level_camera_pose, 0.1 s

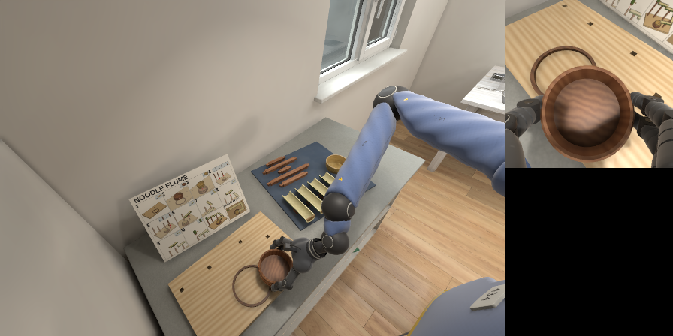R 35 820 339, -62 78 7, 11 0 99, 116, tips 0 -71 177, 15 68 179, -15 67 178. Base. Camera 1678, -5 69 72, 100 7 0
R509705335438578507511500599116t500500500i500500500m500500500 B500500500

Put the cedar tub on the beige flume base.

R509702335439579507511500599101t500517501i500488501m500482501
